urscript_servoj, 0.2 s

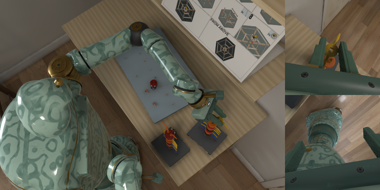R joints 116 46 -81 140 -102 116 -123, 282 -160 293, 0 0 -100, 0 -100 0, 110. L joints 99 26 -87 94 -135 68 24, 612 14 269, 59 -39 -70, -55 -84 1, 25. Torso joints 343. Base. Camera 399 -243 1187, -6 40 -92, 99 -10 -11
servoj([2.0277, 0.8039, -1.4077, 2.4351, -1.7789, 2.0244, -2.1476]) # right
rq_move(0) # right
servoj([1.7232, 0.4529, -1.5125, 1.6426, -2.3556, 1.1824, 0.4238]) # left
rq_move(198) # left
set_torso([0.343])
set_base([0.000, 0.000, 0.0000])

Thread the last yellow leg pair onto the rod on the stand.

servoj([1.7214, 0.4821, -1.5138, 1.6994, -2.3680, 1.1906, 0.4418]) # left
rq_move(221) # left
set_base([0.000, 0.000, -0.0001])
